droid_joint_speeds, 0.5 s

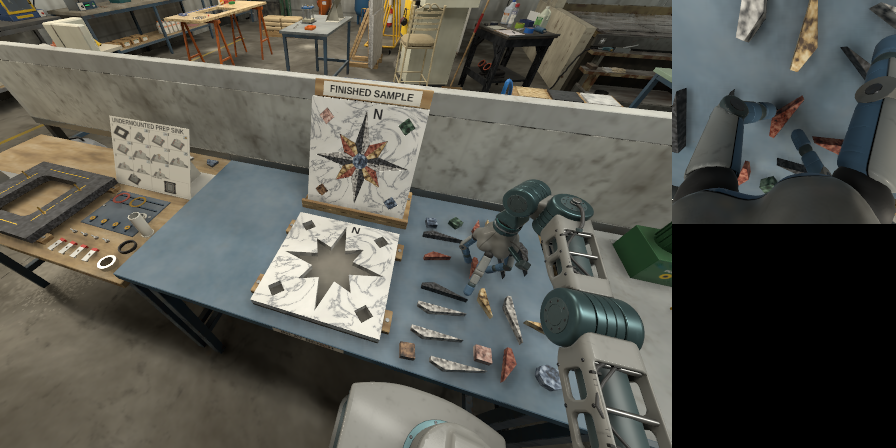R joints 96 -98 74 16 -48 90 -21, 565 -88 46, 0 0 -100, 32 95 0, 37, tips 0 -28 157, 125 0 138, 0 28 157, -125 0 138. Torso joints 561. Base. Camera 16 187 693, 65 21 -73, 30 -95 0

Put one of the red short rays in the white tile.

[0.02, -0.02, 0.15, -0.15, -0.01, 0.00, 0.01, 0.77, 0.000, 0.000, 0.000, 0.000, 0.000, 0.000, 0.000, 0.000, 0.000, 0.000, 0.000, 0.000, 0.000, 0.000, 0.000, 0.000]
